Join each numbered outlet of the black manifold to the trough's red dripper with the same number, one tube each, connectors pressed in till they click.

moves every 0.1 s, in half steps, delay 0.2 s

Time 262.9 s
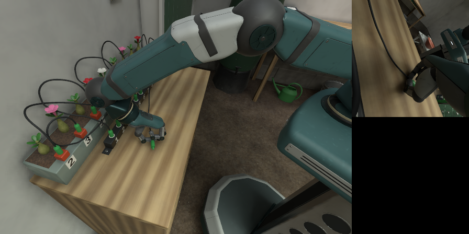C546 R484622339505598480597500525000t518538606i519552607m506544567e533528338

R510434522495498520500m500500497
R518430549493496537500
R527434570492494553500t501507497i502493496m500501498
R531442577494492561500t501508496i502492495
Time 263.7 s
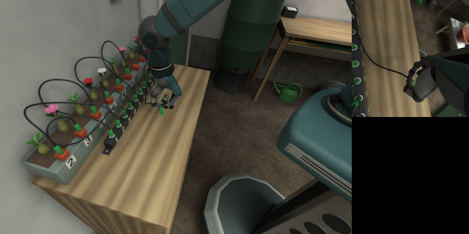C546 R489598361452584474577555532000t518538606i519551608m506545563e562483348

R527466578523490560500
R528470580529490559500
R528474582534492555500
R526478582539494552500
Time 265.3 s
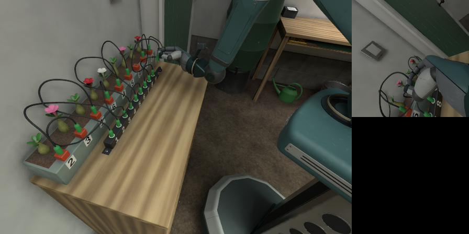C546 R476581416401489492492505600000t518538606i519551607m506545563e554505376

R433528520513498509500
R452530516
R473522509
R491510504498500499500t501512494i502489493
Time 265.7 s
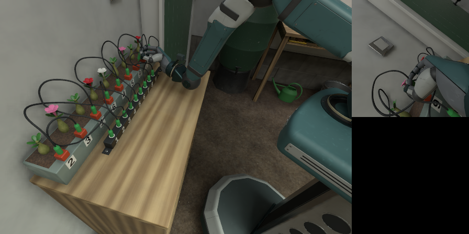C546 R461585420402482489490492599000t518538606i519551607m506545563e547520378

Rt501508496i502492496
Rt500506497i501494497
Rt501506497
hold
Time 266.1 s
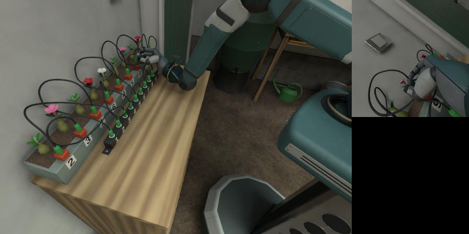C546 R460586421402483489490493599000t518538606i519551608m506545563e547521378

hold
R498498499502500493500
R496498499506502484500
R494498499507502480500
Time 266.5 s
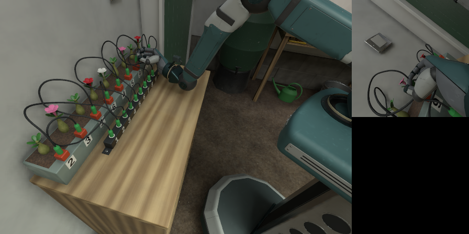C546 R460586421402484489490493599000t518538606i519551608m506545563e547520378

R494498499507502480500
R494502499507502480500
R494502499507500480500
R491504498507500480500
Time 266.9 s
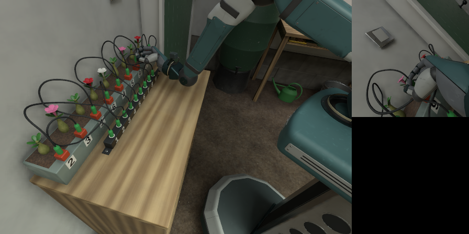C546 R459587421401499490490489599000t518538606i519551608m506545563e548515377

R493504498507500480500
R496504499
R498504500501500496500
R500508500
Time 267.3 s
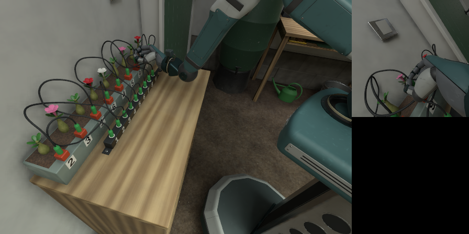C546 R457588420401512490488485598000t518538606i519551608m506545563e550512376

R500508500
R500508500
R500510500
R500512500
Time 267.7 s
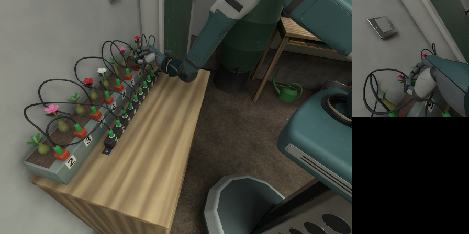C546 R457590420401513490488486598000t518538606i519551608m506545563e549513376

R500514500t501508496i502493495
Rt501509495i502491494
Rt500510494i501490493
Rt500512494i499489493
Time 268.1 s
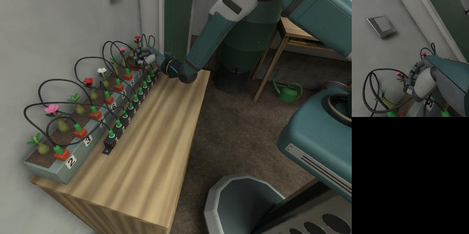C546 R457591420401512490488485598000t520538606i522551608m506545563e549514376

Rt500513493i501488492
R500510500t501514492i502486491
R500516500
R500522500
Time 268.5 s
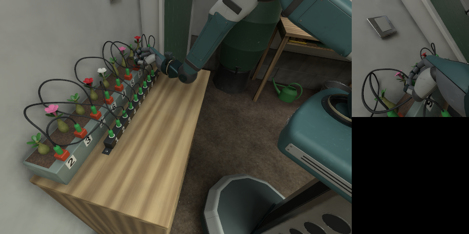C546 R457591420401512490488485598000t518539606i520551608m506545563e549514376

R500528500
R502530500
R502530500
hold
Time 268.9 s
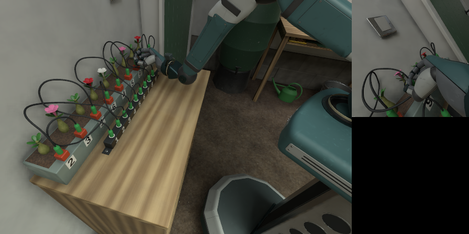C546 R457591420401512490488485598000t519539606i520551608m506545563e548515377

hold
R500534500t501516490i503484488
R500540500t502520486i504481484
R500534500t502521486i504480484
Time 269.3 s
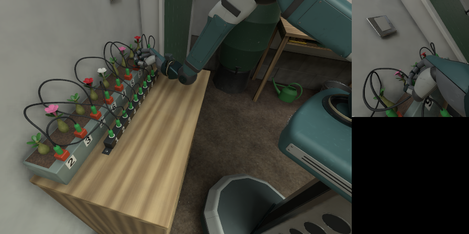C546 R457593420401512490488485598000t519539606i520551608m506545563e548516377

hold
hold
R500516502500500498500t502519488i504483487m500500501
R500500502500500500500t500509494i501493493m500499505
R500498502t499498500i499506499m500499509
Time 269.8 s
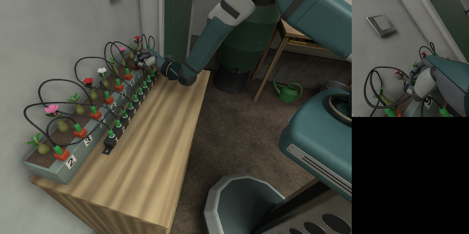C546 R457593420401512490488484598000t519539605i520551608m506545563e548516377

Rt499493502i499510501m500501508
Rt498492502i497511501m500500506
R502498500t498492501i497509501m500500504
R516490500500502502500t499489500i498510500
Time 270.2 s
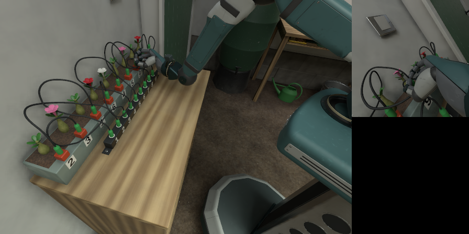C546 R458592420401512490489484598001t518535606i519558607m506544571e548516377

R537478501500504500500t500492500
R559468498500504500500t500495500
R574464492500506500500
R586470483500506500500
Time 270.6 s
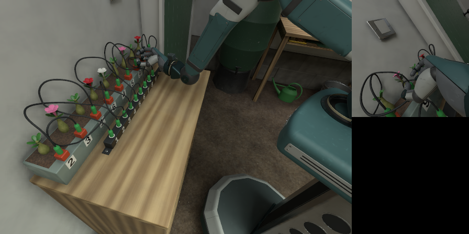C546 R463589421401512492490484598017t517525607i517569608m506544574e551510377

R591476476500506500500
R592480471500506502500
R592482471500506502500
R592482471500506500500
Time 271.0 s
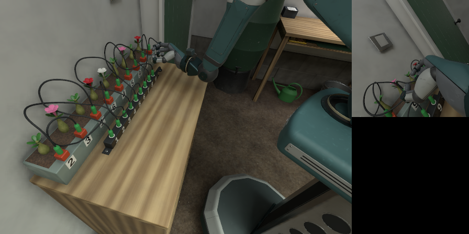C546 R481583417401512496494484599017t517524607i517570608m506544574e558500376

R594480471500506500500
R593480469500506500500
R586482471500506502500
R553490483500504502500
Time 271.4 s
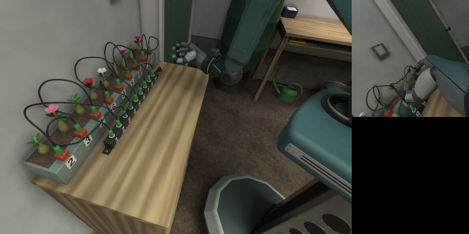C546 R501579412401512501499484599017t517524607i517570608m506544574e565492375

R519496493
hold
R500502500
hold
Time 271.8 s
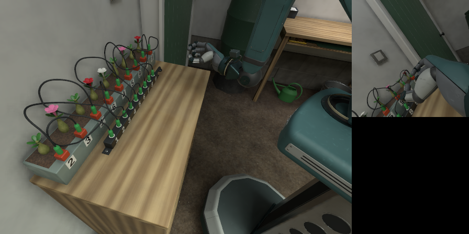C546 R510577409401511504502484599017t517524607i517570608m506544574e567491375

hold
hold
hold
hold
